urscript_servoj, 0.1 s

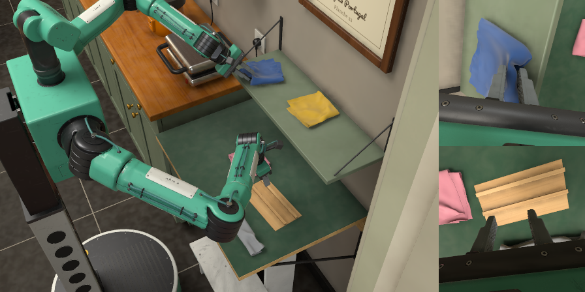R joints 68 51 -89 102 61 -69 57, 609 -273 139, 25 0 -97, 0 -100 0, 47. L joints 100 27 -107 98 55 -50 -8, 725 35 347, 66 -26 -71, -73 0 -68, 18. Torso joints 765. Base. Camera 25 -1251 1504, 28 63 -72, 89 -45 -5
servoj([1.1912, 0.8883, -1.5454, 1.7832, 1.0559, -1.2112, 0.9865]) # right
rq_move(145) # right
servoj([1.7424, 0.4777, -1.8717, 1.7026, 0.9652, -0.8736, -0.1380]) # left
rq_move(212) # left
set_torso([0.765])
set_base([0.000, 0.000, 0.0000])

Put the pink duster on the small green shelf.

servoj([1.7430, 0.4910, -1.8680, 1.7493, 0.9418, -0.8969, -0.1060]) # left
